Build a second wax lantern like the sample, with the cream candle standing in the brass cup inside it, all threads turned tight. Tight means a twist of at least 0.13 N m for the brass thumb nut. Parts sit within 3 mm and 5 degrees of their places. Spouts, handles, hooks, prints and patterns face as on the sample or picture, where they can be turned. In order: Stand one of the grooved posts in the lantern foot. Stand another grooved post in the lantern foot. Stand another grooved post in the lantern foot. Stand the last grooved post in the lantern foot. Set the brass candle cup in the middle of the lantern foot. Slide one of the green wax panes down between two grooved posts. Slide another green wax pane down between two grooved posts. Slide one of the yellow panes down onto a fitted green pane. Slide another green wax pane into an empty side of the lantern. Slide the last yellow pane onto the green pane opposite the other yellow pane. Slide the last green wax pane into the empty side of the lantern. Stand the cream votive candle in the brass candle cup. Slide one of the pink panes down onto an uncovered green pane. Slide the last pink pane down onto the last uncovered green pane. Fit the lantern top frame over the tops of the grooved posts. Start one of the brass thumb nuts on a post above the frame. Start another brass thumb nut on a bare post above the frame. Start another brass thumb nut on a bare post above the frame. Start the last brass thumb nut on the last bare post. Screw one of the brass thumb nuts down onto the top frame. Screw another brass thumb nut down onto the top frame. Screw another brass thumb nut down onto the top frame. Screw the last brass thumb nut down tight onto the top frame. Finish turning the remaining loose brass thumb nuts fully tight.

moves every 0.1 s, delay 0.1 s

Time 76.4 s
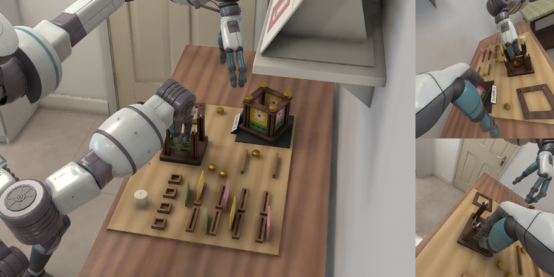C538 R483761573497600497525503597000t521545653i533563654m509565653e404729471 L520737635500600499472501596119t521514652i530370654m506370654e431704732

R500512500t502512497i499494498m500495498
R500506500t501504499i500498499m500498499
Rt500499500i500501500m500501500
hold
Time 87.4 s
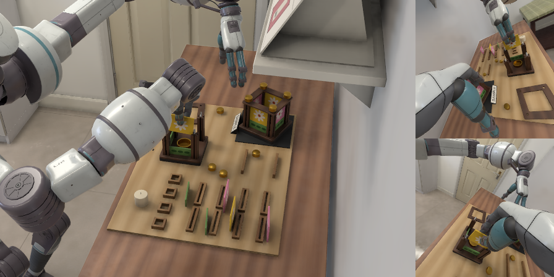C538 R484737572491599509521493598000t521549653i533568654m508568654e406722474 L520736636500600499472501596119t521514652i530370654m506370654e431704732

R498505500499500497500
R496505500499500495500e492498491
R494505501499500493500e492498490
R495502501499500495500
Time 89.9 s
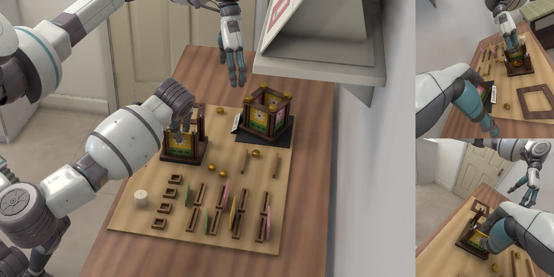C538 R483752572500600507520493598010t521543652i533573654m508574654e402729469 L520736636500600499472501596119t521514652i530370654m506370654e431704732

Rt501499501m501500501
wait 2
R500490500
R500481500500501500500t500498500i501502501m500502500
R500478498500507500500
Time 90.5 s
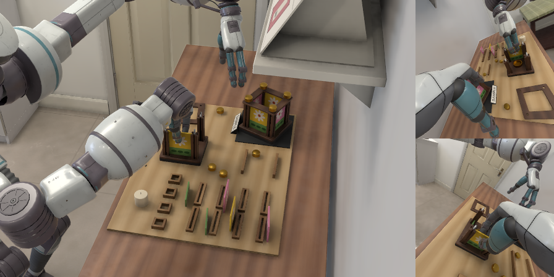C538 R483751572500600507520493598012t521542653i533574654m509574655e402728469 L520736635500600499472501596119t521514652i530370654m506370654e431704732

R500481495500513500500i500502500e491482491
R501488488500516500500e485483485
R502497482500518500500e483488483
R503503478500518500500e480491481
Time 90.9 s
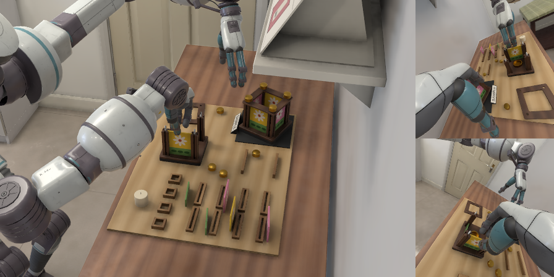C538 R483743570501600507536494593016t521540653i533576654m509576655e399721466 L520736636500600499472501596119t521514652i530370654m506370654e431705732

R504506475500518500500
R503507475500518500500
R503507475500518500500
R503506475500518500500
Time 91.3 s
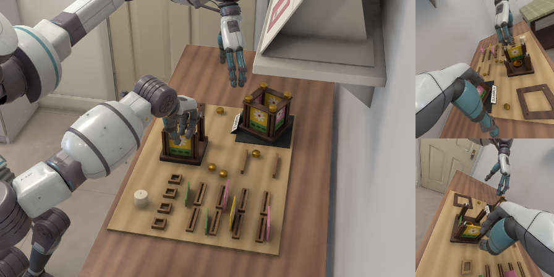C538 R484745559502600506560494580016t521540653i533576654m509576655e390718458 L520736636500600499472501596119t521514652i530370654m506370654e431704732

R503507475499518500500
R503507476499518500500e483490488
R503506476500518500500e484491489
R503507475500518500500e486492491
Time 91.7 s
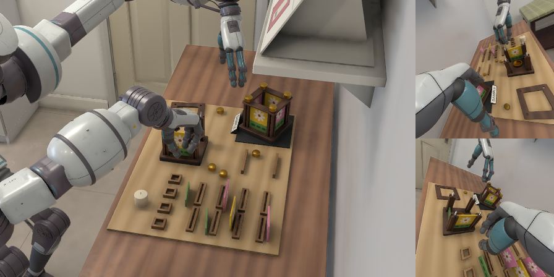C538 R486748549503600505579495561016t521540653i533576654m509576655e383715452 L520736635500600499472501596119t521514652i530370654m506370654e431704732

R504507475499518500500e486493491
R504506476499518500500e489492494
R503508477499517500500e490495494
R503508478499518499500e490494495
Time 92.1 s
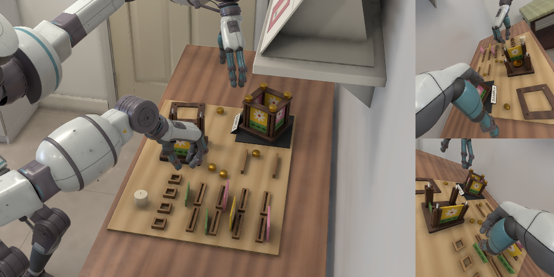C538 R487751538504600504593495537016t521540653i533576654m509576655e378712449 L520736635500600499472501596119t521514652i530370654m506370654e431704732

R502512480499518500500
R502512485500518500500
R501518488500518500500
R501519493499517500500
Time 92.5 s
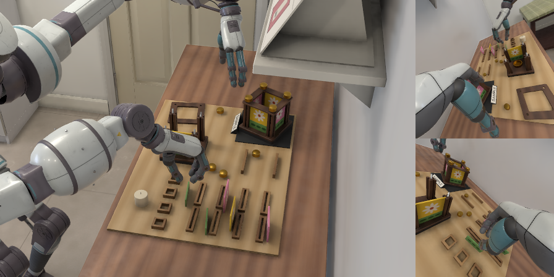C538 R488756529505600503599495511016t521540653i533576654m509576655e375711447 L520736636500600499472501596119t521514652i530370654m506370654e431704732

R500518497499515500500e507499505
R500512499499509500500e505497504
R500504500
hold
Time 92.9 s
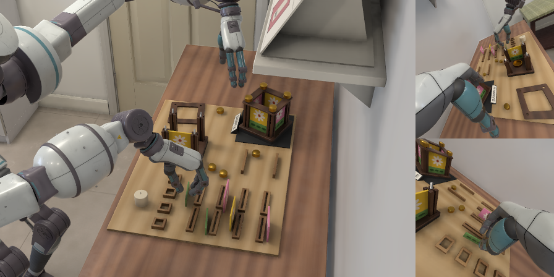C538 R489763527505600501599495490016t521540653i533576654m509576655e376712448 L520737636500600499472501596119t521514652i530370654m506370654e431704732

hold
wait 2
R500501501
hold
R500501500
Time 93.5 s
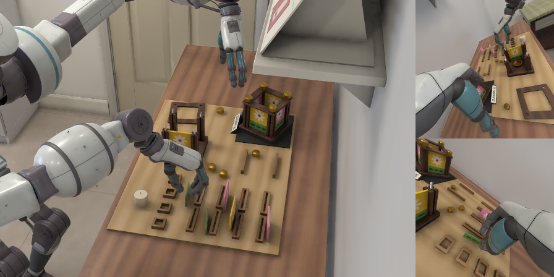C538 R489763527505600501599495491016t521540653i533576654m509576655e377711448 L520736636500600499472501596119t521514652i530370654m506370654e431704732

hold
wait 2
R501500508
R501500514
R501500511
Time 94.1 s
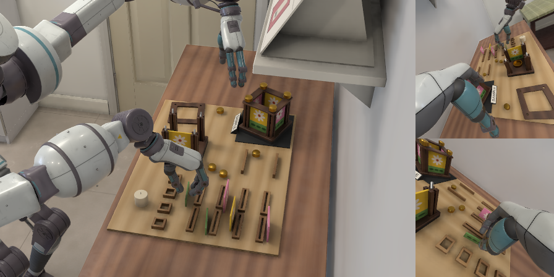C538 R489763528505600501599495491016t521540653i533576654m509576655e377712449 L520736635500600499472501596119t521514652i530370654m506370654e431704732

hold
hold
hold
hold
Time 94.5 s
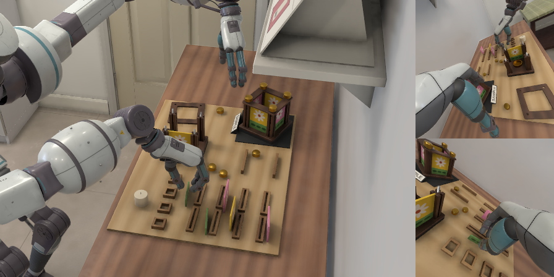C538 R489763531505600501599495491016t521540653i533576654m509576655e379712450 L520736636500600499472501596119t521514652i530370654m506370654e431704732

R500505501
R500509501500501501500
R500511501
R500510500
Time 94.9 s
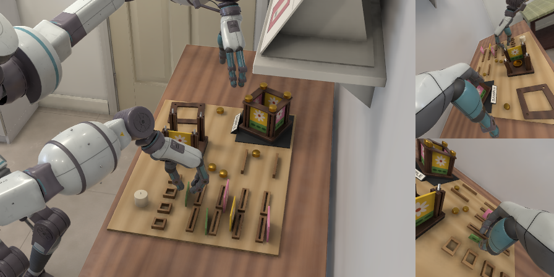C538 R489765531504600501599496490016t521540653i533576654m509576655e379713450 L520736636500600499472501596119t521514652i530370654m506370654e431704732

R500510500
R500509500
R500506500
hold
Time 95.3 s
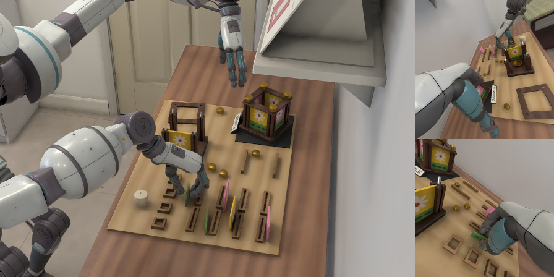C538 R489769531504600501599496490016t521540653i533576654m509576655e380715450 L520736635500600499472501596119t521514652i530370654m506370654e431704732

hold
Rt500503500i500499500m500498500
Rt500506500i500496500m500495500
Rm500495500
Rt500505500i500495500m500494500
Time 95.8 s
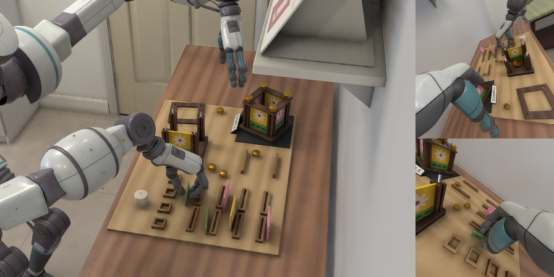C538 R489770531504600501599496490009t521544653i533574655m509573655e380715450 L520736636500600499472501596119t521514652i530370654m506370654e431704732

Rt500505500i500495500m500494500
Rt500505500i500495500m500494500
Rt500500499m500499500
Rt501507497i500498499m499497498
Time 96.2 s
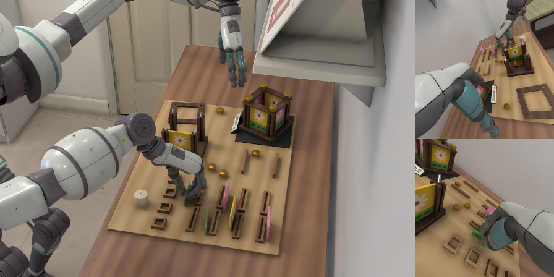C538 R489770531504600501599496490001t521547654i534569655m509567656e380715450 L520736636500600499472501596119t521514652i530370654m506370654e431704732

Rt501514495i499495498m499494496
Rt502519493i498494497m499492495
Rt502518494i498493497m499492496
hold
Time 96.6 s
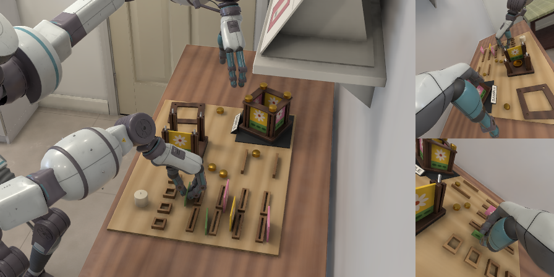C538 R489770531504600501599496490000t521549653i533569654m509567654e380715450 L520736636500600499472501596119t521514652i530370654m506370654e431704732

hold
Ri499492497
hold
hold
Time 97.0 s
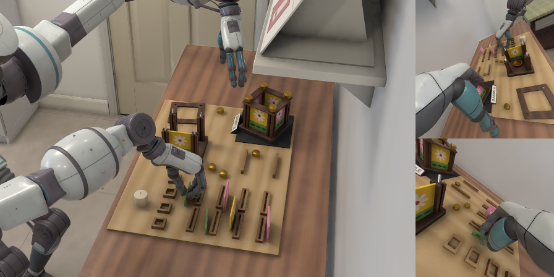C538 R489770531504600501599496490000t521549653i533569654m509567654e380715450 L520736636500600499472501596119t521514652i530370654m506370654e431704732

hold
R500492500e499494500
R500484500500498500500e497488500
R500475502500492500500
R501468504500486499500
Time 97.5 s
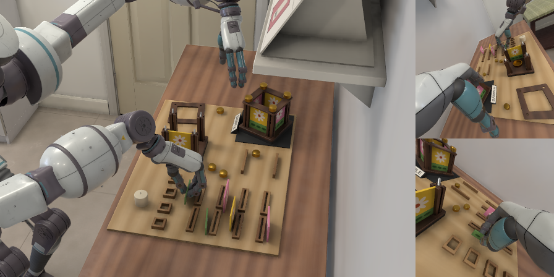C538 R489767531504600501600496491000t521549653i533569654m509567654e380713450 L520737636499600499472501596119t521514652i530370654m506370654e432705732

R500470507500483500500
R501470511501482500500
R500474518501482500500e502492504
R500478522500482500500
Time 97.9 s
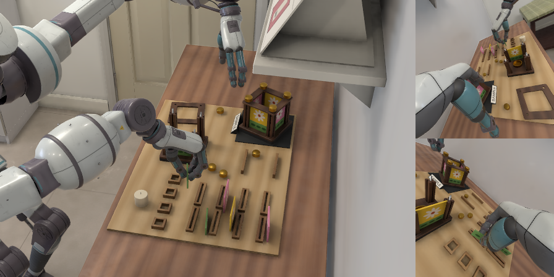C538 R489753535504600502599495514000t521549653i533569654m509567654e378710450 L520736635500600499472501596119t521514652i530370654m506370654e431704732

R499480527500482500500
R499483531501482501500
R500487534501482501500
R500489536500482500500
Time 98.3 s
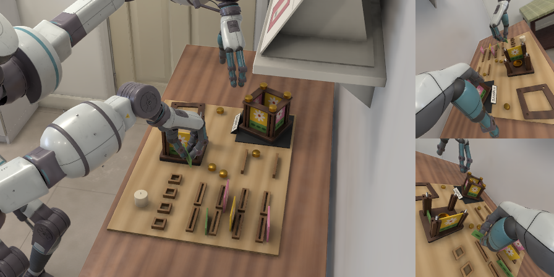C538 R489745546503600503591496540000t521549653i533569654m509567654e383708453 L520736636500600499472501596119t521514652i530370654m506370654e431704732

R499489538500482500500e521501517
R499489538501483500500e521499518
R499489538501483500500
R500490537500482500500
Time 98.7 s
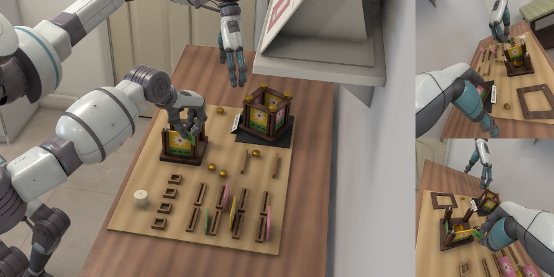C538 R488740562502600504577496563000t521549653i533569654m509567654e391708461 L520736636500600499472501596119t521514652i530370654m506370654e431704732

R500489537500482500500
R499489537500482501500
R499489537501482501500e523501528
R499491537501482500500
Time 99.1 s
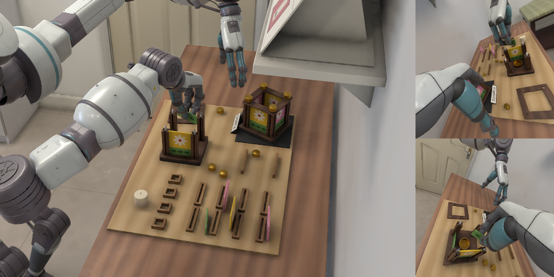C538 R488735578501600504558496582000t521549653i533569654m509567654e402710472 L520736635500600499472501596119t521514652i530370654m506370654e432704732

R499497531500483500500t501516494
R499506525500483500500
R500514516500484500500
R500519508500486500500
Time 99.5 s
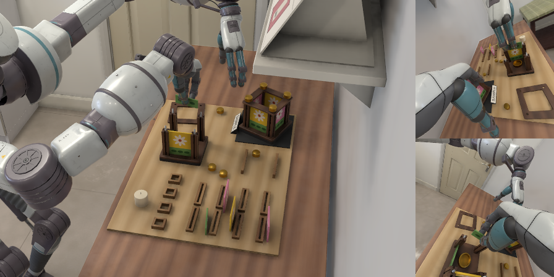C538 R487734592500600505534496594000t521549653i533569654m509567654e411713483 L520736636500600499472501596119t521514652i530370654m506370654e431704732

R501514502501492500500
hold
R500499500500500500500
R499499500
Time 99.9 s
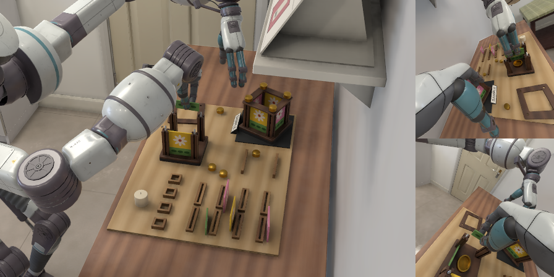C538 R488739594499600505522495598000t521549653i533569654m509567654e413719486 L521736635500600499472501596119t521514652i530370654m506370654e432705732

hold
hold
R501504498502496505500
R502508497503492508500
